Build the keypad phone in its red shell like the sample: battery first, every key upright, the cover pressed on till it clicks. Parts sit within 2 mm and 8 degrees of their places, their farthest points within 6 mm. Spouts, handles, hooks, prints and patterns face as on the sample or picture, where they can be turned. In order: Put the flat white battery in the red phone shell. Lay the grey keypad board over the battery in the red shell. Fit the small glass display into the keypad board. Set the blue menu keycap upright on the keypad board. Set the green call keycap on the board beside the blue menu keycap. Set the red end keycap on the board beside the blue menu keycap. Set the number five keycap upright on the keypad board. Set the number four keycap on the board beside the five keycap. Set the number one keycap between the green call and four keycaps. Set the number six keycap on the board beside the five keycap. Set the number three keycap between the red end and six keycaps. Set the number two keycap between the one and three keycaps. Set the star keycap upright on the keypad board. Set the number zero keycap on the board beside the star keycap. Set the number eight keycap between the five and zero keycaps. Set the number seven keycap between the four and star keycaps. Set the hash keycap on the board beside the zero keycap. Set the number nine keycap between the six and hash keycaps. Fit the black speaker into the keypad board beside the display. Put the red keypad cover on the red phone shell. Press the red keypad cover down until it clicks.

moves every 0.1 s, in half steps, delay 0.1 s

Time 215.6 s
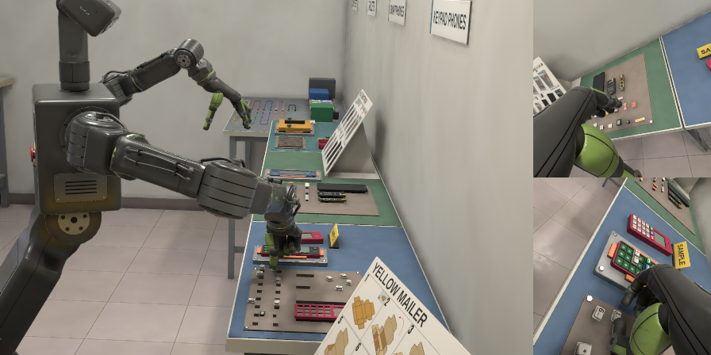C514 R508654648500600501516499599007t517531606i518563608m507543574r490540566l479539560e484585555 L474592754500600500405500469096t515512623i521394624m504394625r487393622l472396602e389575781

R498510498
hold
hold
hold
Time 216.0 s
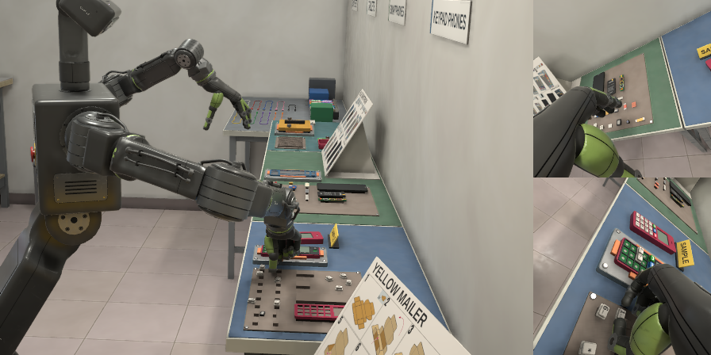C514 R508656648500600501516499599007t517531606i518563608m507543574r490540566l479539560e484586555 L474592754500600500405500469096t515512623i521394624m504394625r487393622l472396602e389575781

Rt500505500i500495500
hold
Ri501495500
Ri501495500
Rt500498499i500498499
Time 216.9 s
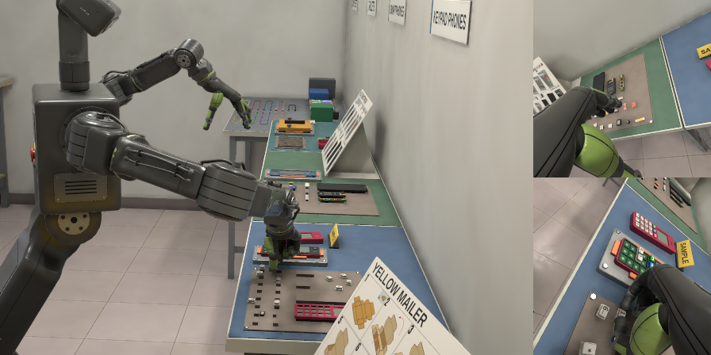C514 R508656648500600501516499599002t517533606i518558607m507543572r490540564l479539558e484586555 L474592754500600500405500469096t515512623i521394624m504394625r487393622l472396602e389575781

Rm500500497r500500497l501500498
Rm500500497l500500498
R498496500i500496499m500500497r500500497l500500498
R498490500
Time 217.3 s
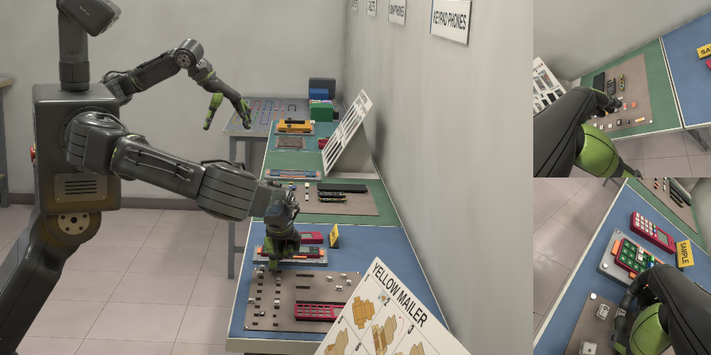C514 R508656648500600501516499599002t518534606i519558608m507543569r490540561l479539556e484586555 L474592754500600500405500469096t515512623i521394624m504394625r487393622l472396602e389575781

R498478500m500500497r500501498l500501498
R498462498
R500454500
R502456508m500501499r499501499l500501499
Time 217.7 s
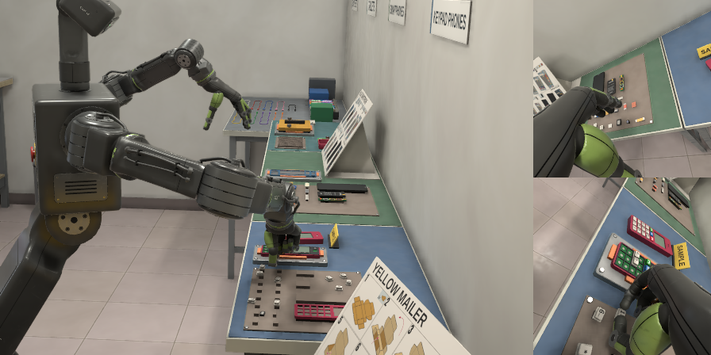C514 R508652648500600501516499599002t518534606i518558608m507543565r491540559l479540553e484584554 L474592754500600500405500469096t515512623i521394624m504394625r487393622l472396602e389575781

R504468528
R511482560500496500500e533490554
R515494586500494500500r500501499
R517498602500494500500
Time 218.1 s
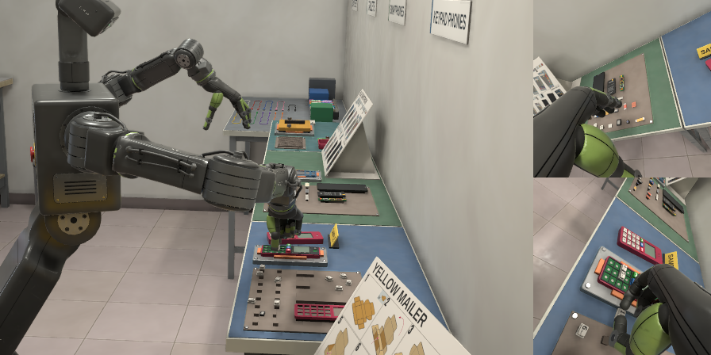C514 R510645657500600501515499599002t518534606i518558608m507544564r490541558l478541553e490582564 L474592753501600500405500469096t515512623i521394624m504394625r487393622l472396602e390575781

R515500596500494500500
R511500574
R505510544502498498500
R500522516
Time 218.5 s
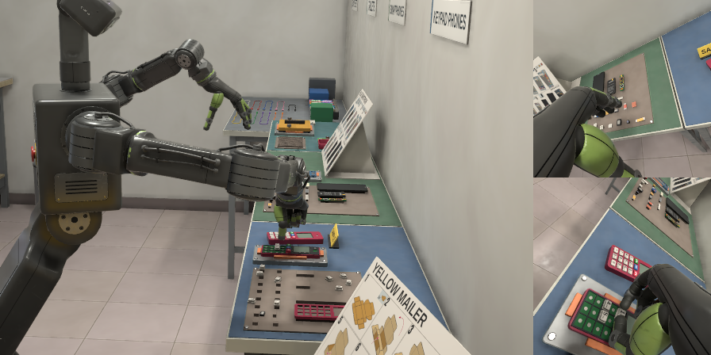C514 R513646674499600500511500599002t518534606i518558608m507544564r490542557l478541552e495583578 L475592754500600500405500469096t515512623i521394624m504394625r487393622l472396602e389575781

R500522500
hold
R500502498
hold
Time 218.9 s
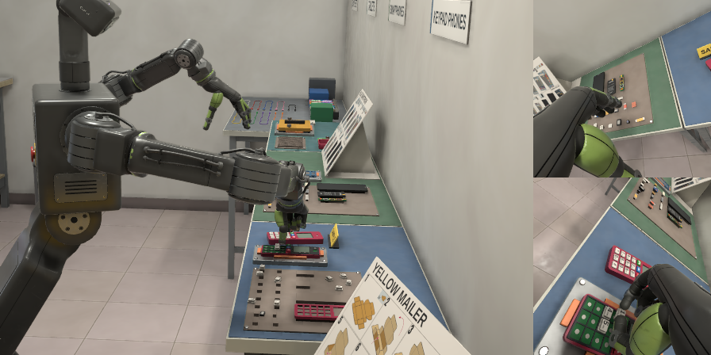C514 R513650677500600501511499599002t518534606i518558608m507544564r490542557l478541552e495586581 L474592753501600500405500469096t515512623i521394624m504394625r487393622l472396602e389575781

R498498498
hold
hold
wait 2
R498502496502496504500
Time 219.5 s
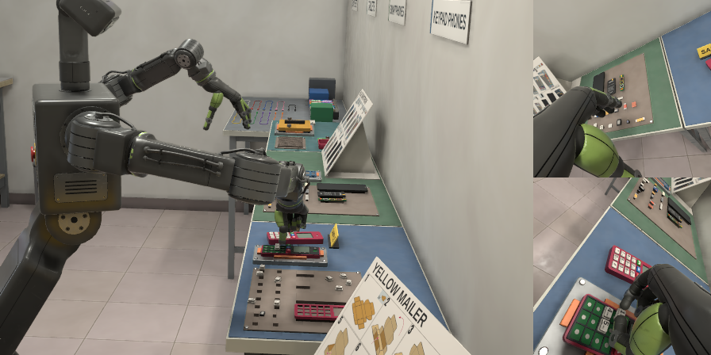C514 R513650677500600501511499599002t518534606i518558608m507544564r490542557l478541552e495586581 L474592754500600500405500469096t515512623i521394624m504394625r487393622l472396602e389575781

R498508496502492506500
R500510496502492506500
R498508498502492506500
R498504498502494504500
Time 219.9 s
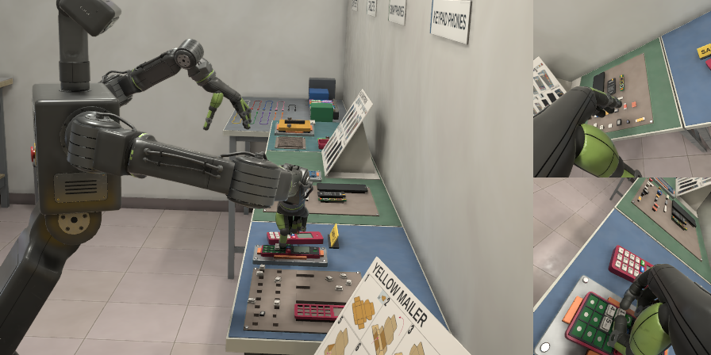C514 R513651677496600502507498600002t518534606i518558608m507544564r490542557l478541552e495588581 L474592754500600500405500469096t515512623i521394624m504394625r487393622l472396602e389575781

Rt500502499i501497498e502498506
Rt500501500i500499500
Rt500499500i500501500
Rt500496501i499504500
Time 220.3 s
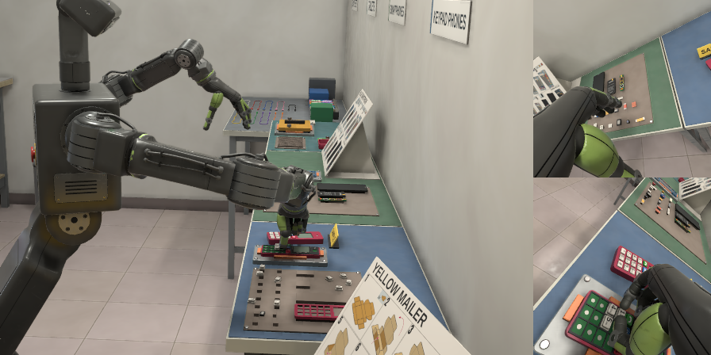C514 R513652677495600503504497600002t518534606i518558608m507544564r490542557l478541552e495588581 L474592754500600500405500469096t515512623i521394624m504394625r487393622l472396602e389575781

hold
Rt500499500i500504500m500499504r500499502l500499502
Rm500500506r500499504l500499504
Rm500500506
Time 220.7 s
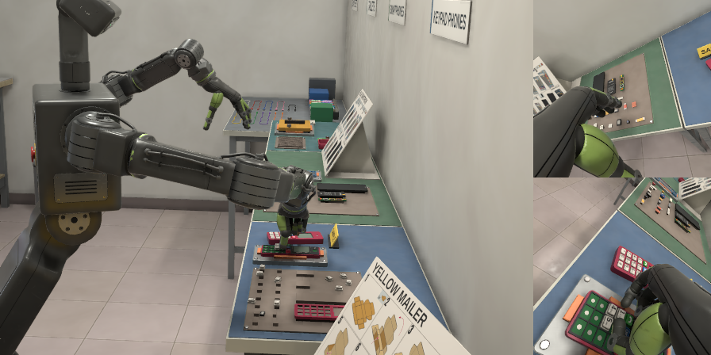C514 R513652677495600503504497600007t518530607i518562608m507544565r490542558l478541553e495588581 L474592754500600500405500469096t515512623i521394624m504394625r487393622l472396602e389575781

Rm499500506l500500503
Ri500500499r500500502
Rr500500502l500500502
Rm500500501r500500502
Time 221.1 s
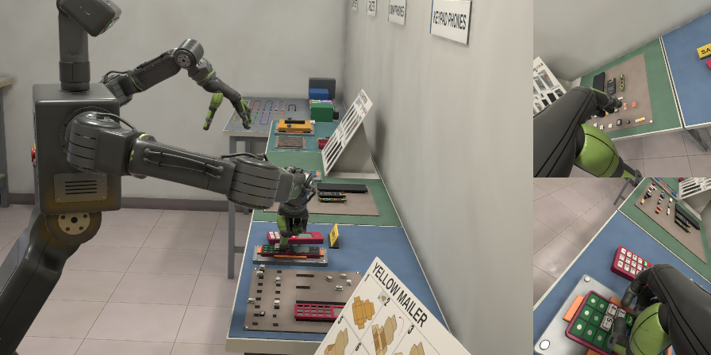C514 R513652677495600503504497600006t518532606i518563608m506543573r490541562l478540557e495588581 L474592754500600500405500469096t515512623i521394624m504394625r487393622l472396602e389575781

Rm500500501r500500502
R498498496r500500502
Rr500500502l501499501
R500500496
hold
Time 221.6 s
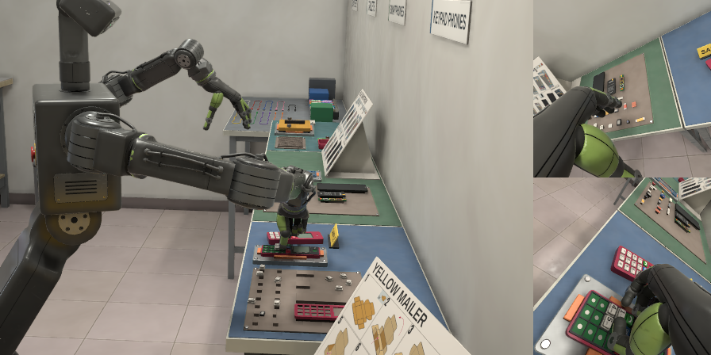C514 R513652677495600503504497600006t518532606i518563608m506543574r490541565l478540558e495588581 L474592754500600500405500469096t515512623i521394624m504394625r487393622l472396602e389575781

hold
hold
R498484498t500501500i500499500
R498472496500502500500t500504499i500496499m500500497r500500498l500500498
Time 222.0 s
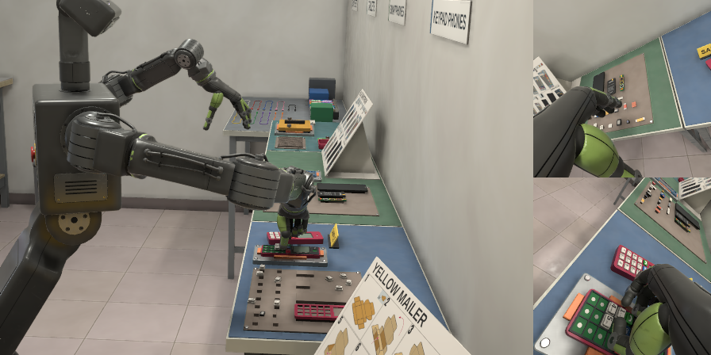C514 R513652676495600503504497600006t518532606i518563608m506543574r490541565l479539559e495589581 L474592754500600500405500469096t515512623i521394624m504394625r487393622l472396602e389575781

R496472492500508500500t500501500i500499500m500501500r500499500l501500500
R494482486500518500500t500503499i500497499m500500498r500500499l500500499
R490492474498536498500t500499501i500501501m500500502r500500502l500500501
R486496464498554498500l500500501e489488458
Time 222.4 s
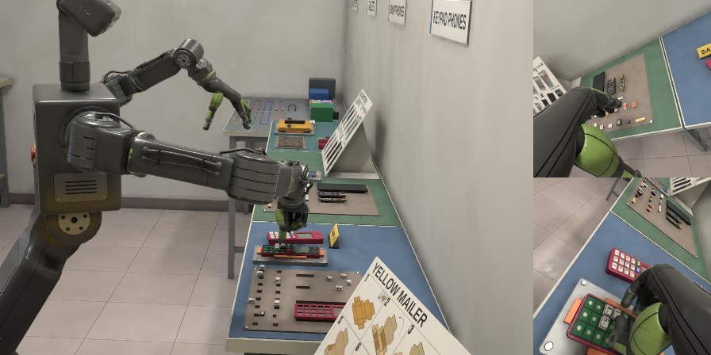C514 R513648675495600503514498599003t518534606i518561607m506543572r490540565l479539558e495585579 L474592754500600500405500469096t515512623i521394624m504394625r487393622l472396602e389575781

R481498458498564498500
R481498456498568498500
R483498456498570498500
R481496454500578498500
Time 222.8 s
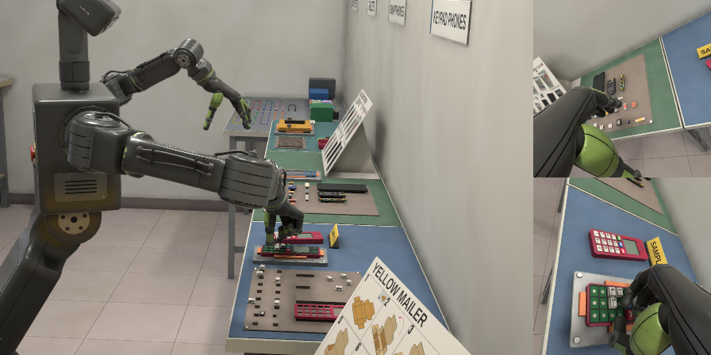C514 R509648666497600503557499582004t518533607i518562608m506543574r490540566l479539559e492585570 L474592754501600500405500469096t515512623i521394624m504394625r487393622l472396602e389575781

R479496448500584498500
R479496446498588498500e502520512
R479498446496586500500e508514526
R477498448496584500500
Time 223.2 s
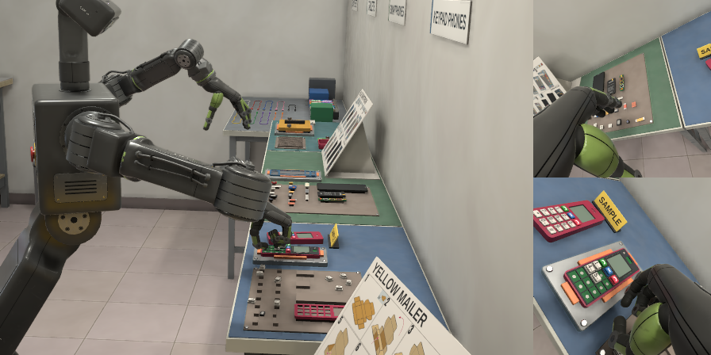C514 R505648655500600503594499534004t518533607i518562608m506543574r490540566l479539559e491590568 L474592754500600500405500469096t515512623i521394624m504394625r487393622l472396602e389575781

R477500450496580502500
R483506462498560502500
R488514474498540502500
R494524486498520500500
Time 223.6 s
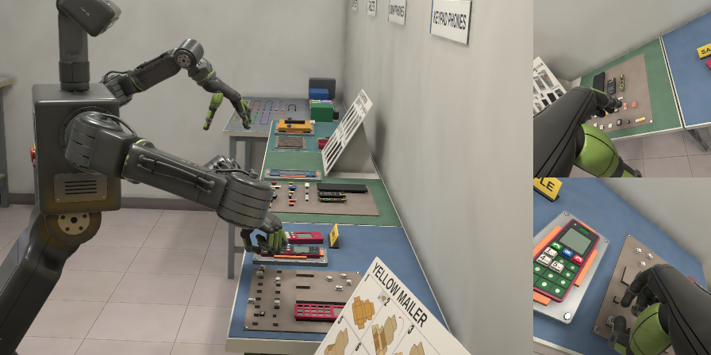C514 R501648646500600503599500484004t518533607i518562608m506543574r490540566l479539559e491595574 L474592754500600500405500469096t515512623i521394624m504394625r487393622l472396602e390575781

R498526494498506500500
R498516498
hold
hold
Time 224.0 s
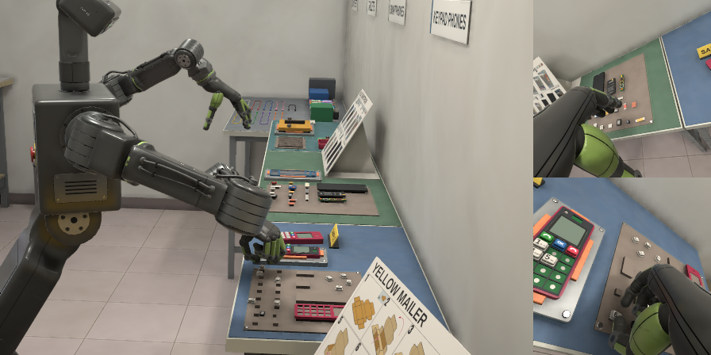C514 R501653645500600502598501478004t518533607i518562608m506543574r490540566l479539559e491598575 L474592754500600500405500469096t515512623i521394624m504394625r487393622l472396602e390575781

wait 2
R500502498
R500508498
R500510498e500500502
R498508498e502496502
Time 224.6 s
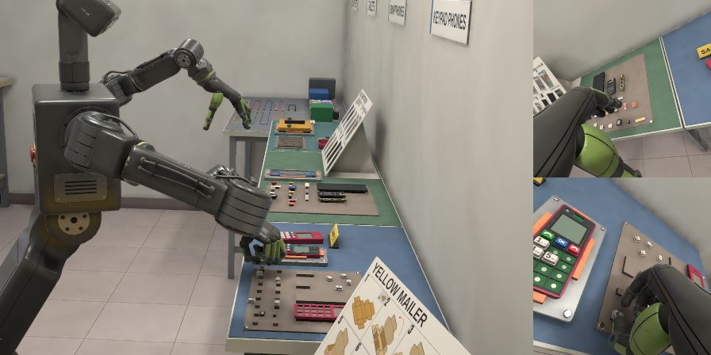C514 R501654645500600501598501479004t518533607i518562608m506543574r490540566l479539559e491599575 L474592754500600500405500469096t515512623i521394624m504394625r487393622l472396602e390575781

R498504498
hold
hold
Rt499505500i500495500
hold
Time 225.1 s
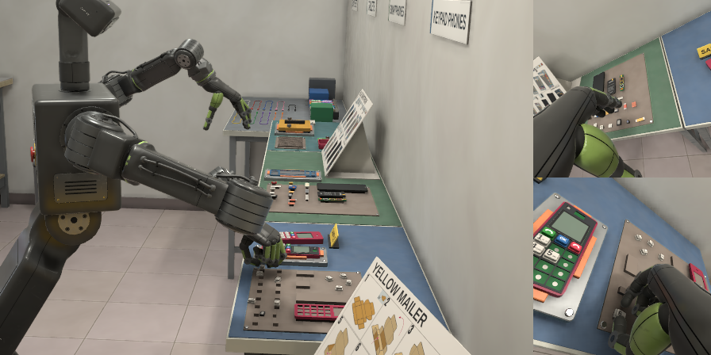C514 R501655645500600501598501479004t518533607i518562608m506543574r490540566l479539559e491598575 L474592754500600500405500469096t515512623i521394624m504394625r487393622l472396602e390575781

Ri500494500
Ri501494500
Rt500496499i500499499
Rt501499498i501497497m500500499r500500498l500500499
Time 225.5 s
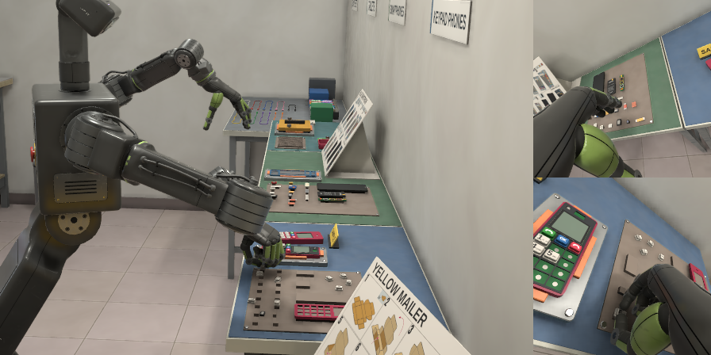C514 R501655645500600501598501479000t517536607i518557609m506543574r490540566l479539559e491598575 L474592754500600500405500469096t515512623i521394624m504394625r487393622l472396602e390575781

Rt501502497i501497497m500500497r500500497l500500497
Rt501504498i501496498l501500497
Rm500500497r500500497
Rm500500497r500500497l501501498
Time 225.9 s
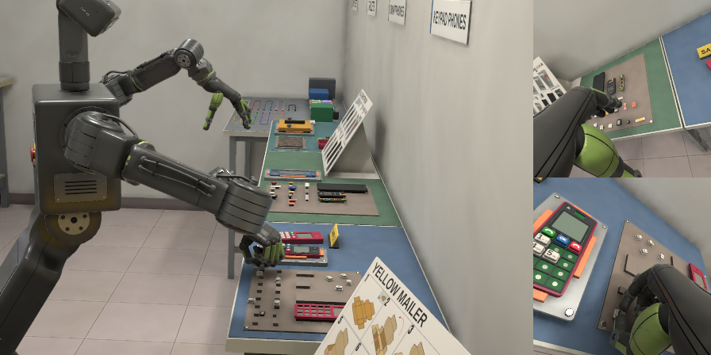C514 R501655645500600501598501479000t518535606i519556607m506543571r490540563l479539557e491598575 L474592754500600500405500469096t515512623i521394624m504394625r487393622l472396602e390575781

Rm500500497l500500498
Rm500500497r500500497l500500498
Rm500500497r500500497l500500498
hold
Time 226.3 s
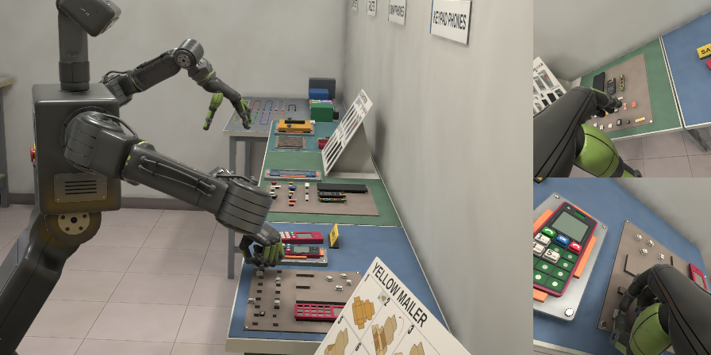C514 R501655645500600501598501479000t518535606i519556607m506543567r490540560l479540554e491598575 L474592754500600500405500469096t515512623i521394624m504394625r487393622l472396602e390575781

Rm500501498r500501498l500501498
R500494498
R500488498
R498474498m500500499r499501499l500501500
R498458498
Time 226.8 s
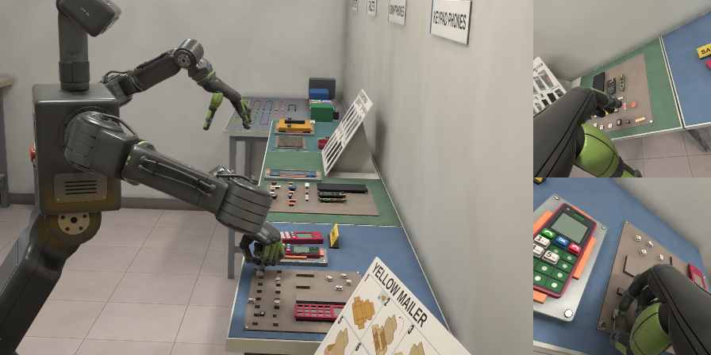C514 R501654645500600501598501479000t518535606i519555607m506544565r490541558l479541552e491598575 L474592754500600500405500469096t515512623i521394624m504394625r487393622l472396602e390575781

R502456508
R510468524500496500500
R519484550500492500500
R529494578500488500500
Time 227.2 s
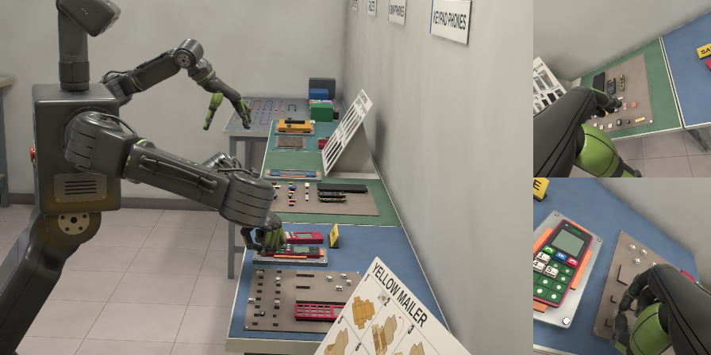C514 R502647648500600501598501480000t518535606i519555607m506544565r490542557l478541552e493595577 L474592754501600500405500469096t515512623i521394624m504394625r487393622l472396602e390575781

R533498586500486500500e515490570
R527502574500488500500
R517510548500492500500
R506522520
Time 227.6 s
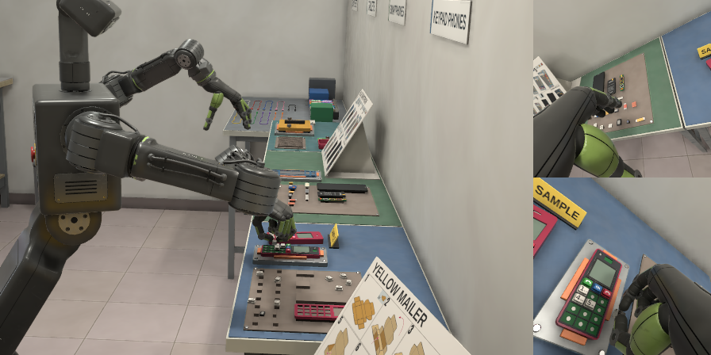C514 R509646664499600501599501488000t518535606i519555607m506544565r490542557l478541552e495594591 L474592754500600500405500469096t515512623i521394624m504394625r487393622l472396602e390575781

R500522502
R500510496502500498500
hold
hold
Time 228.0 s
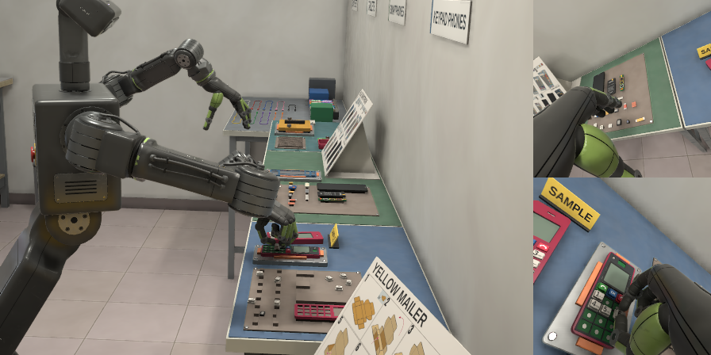C514 R510650667499600501600501490000t518535606i519555607m506544565r490542557l478541552e495596593 L474592754500600500405500469096t515512623i521394624m504394625r487393622l472396602e390575781

R498500498
hold
hold
hold
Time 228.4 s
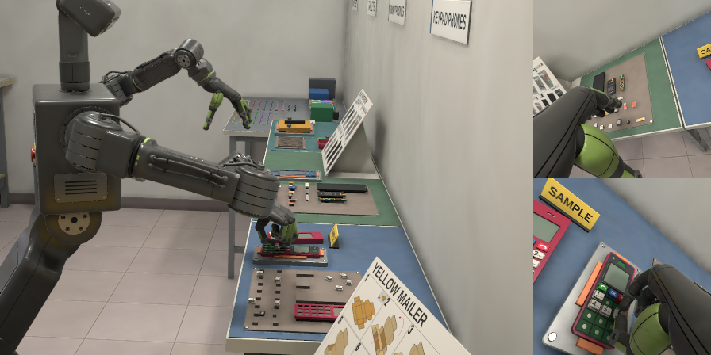C514 R510650667500600501600500490000t518535606i519555607m506544565r490542557l478541552e495596593 L474592754500600500405500469096t515512623i521394624m504394625r487393622l472396602e390575781

R498500496
R498504496500502500500
R500508498
R500508498500502500500
hold
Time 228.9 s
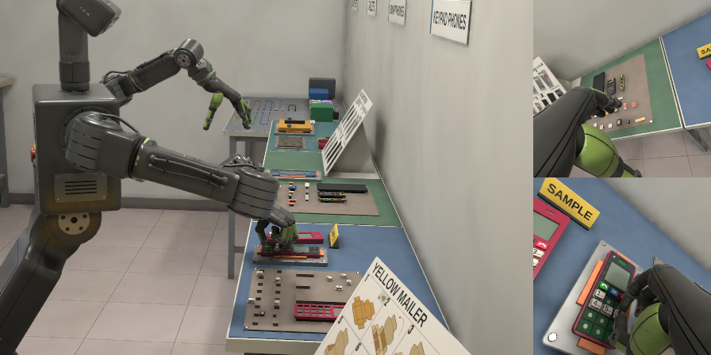C514 R510652667500600501599500489000t518535606i519555607m506544565r490542557l478541552e495597594 L474592754500600500405500469096t515512623i521394624m504394625r487393622l472396602e390575781

Rt500503499i500497499
Rt500501500i500499500
Rt500499500i500501500
Rt500497500i500503500
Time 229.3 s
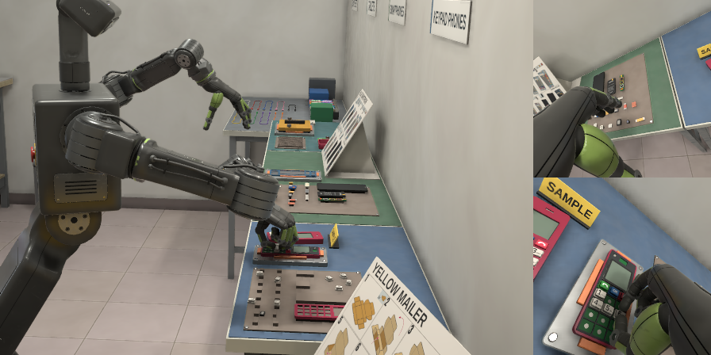C514 R510652667500600501599501489000t518535606i519555608m506544565r490542557l478541552e495597594 L474592754500600500405500469096t515512623i521394624m504394625r487393622l472396602e390575781

hold
Rt500499500i499504500m500499504r500500502l500499502
Rm500500506r500500504l500499504
Rm500500506r500499503
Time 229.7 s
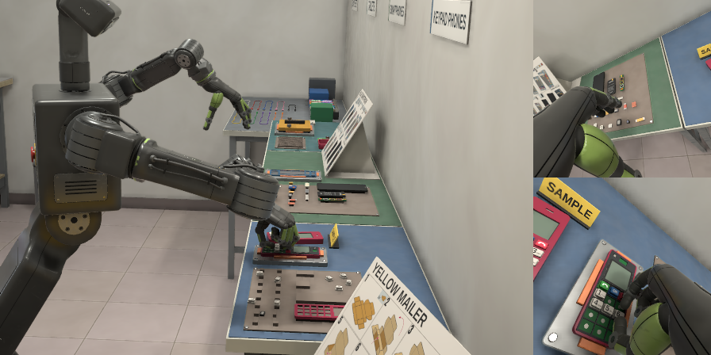C514 R510652667500600501599500489003t518533606i519559608m506543566r490542558l478541553e495597594 L474592754500600500405500469096t515512623i521394624m504394625r487393622l472396602e390575781

Rm500500502r500500502l501499505
Rm500500502r500500502l501499503
Rm500500502r500500502l501499503
R498496498t500497500i500503500r500500502
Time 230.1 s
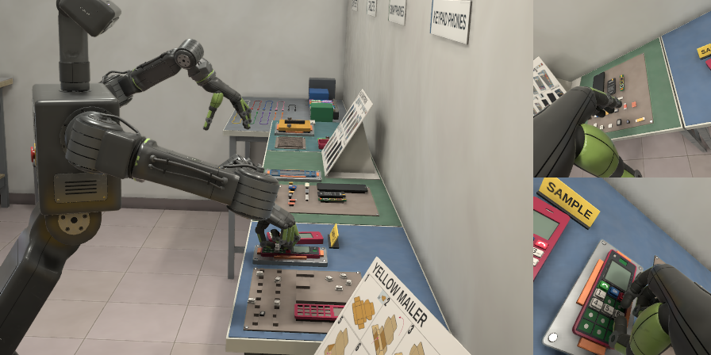C514 R510652667500600501599500489004t518533606i518560608m506543571r490541562l478539558e495597594 L474592754500600500405500469096t515512623i521394624m504394625r487393622l472396602e390575781

R498484498m500500502r500500502
R498472496m500500502r500500502
R500476482500492500500m500500502
R499488464500480500500
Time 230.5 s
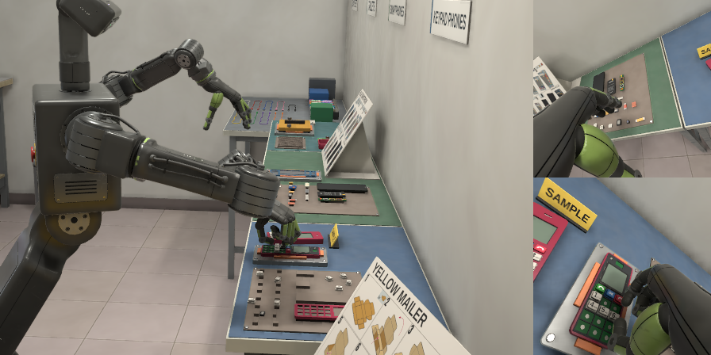C514 R510649667500600501599500489008t517531606i518563608m506543573r490541565l479539560e495596593 L474592754500600500405500469096t515512623i521394624m504394625r487393622l472396602e390575781

R501496432500462500500r500499501
R501498404500446500500e474466358
R498500386500436502500
R496500384500434502500
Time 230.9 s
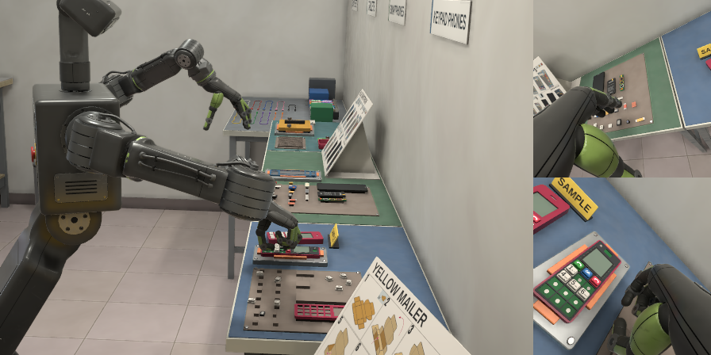C514 R510648651500600500598500521008t518531606i518564608m506543574r490540566l479539560e492591573 L474592754500600500405500469096t515512623i521394624m504394625r487393622l472396602e390575781

R496498384500434502500
R496498388500434502500
R497498400500442500500e409460401
R499498412500450500500e427466435
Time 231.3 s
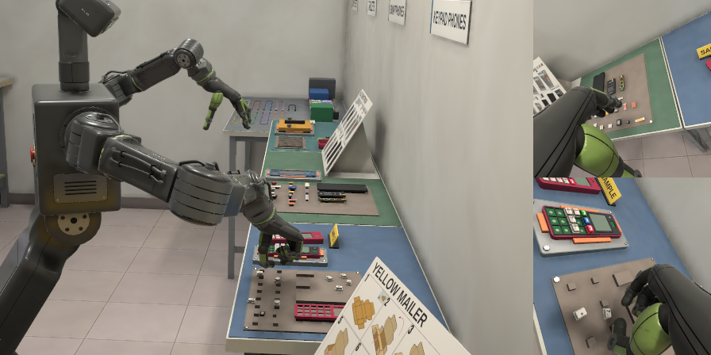C514 R509648627499600500577501564008t518531606i518564608m506543574r490540566l479539560e474583542 L474592753501600500405500469096t515512623i521394624m504394625r487393622l472396602e389575781

R499498420500452500500
R499500424502454500500
R499498424502454500500
R497498426500456500500
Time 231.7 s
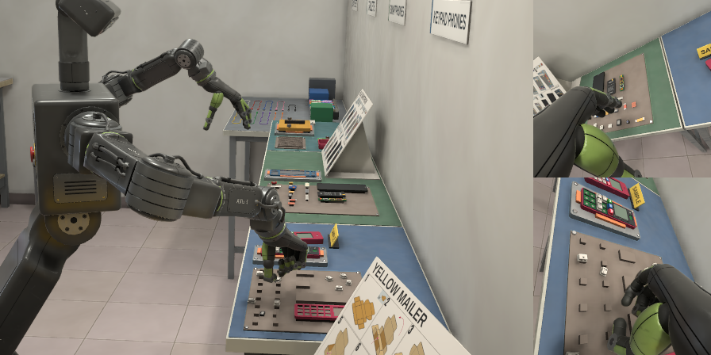C514 R509648610500600500551500586008t518531606i518564608m506543574r490540566l479539560e459578529 L474592753500600500405500469096t515512623i521394624m504394625r487393622l472396602e390575781

R497500434500458500500
R495506448502466500500
R498516470502480500500
R498524490500492500500
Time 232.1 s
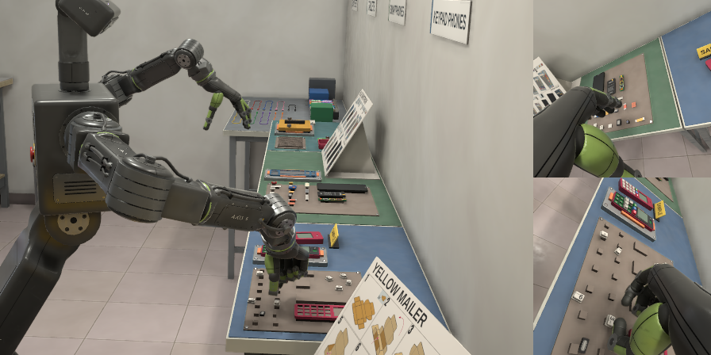C514 R509649597501600501527499596008t518531606i518564608m506543574r490540566l479539560e452578526 L474592753500600500405500469096t515512623i521394624m504394625r487393622l472396602e390575781

R496518500
R496504500
hold
hold
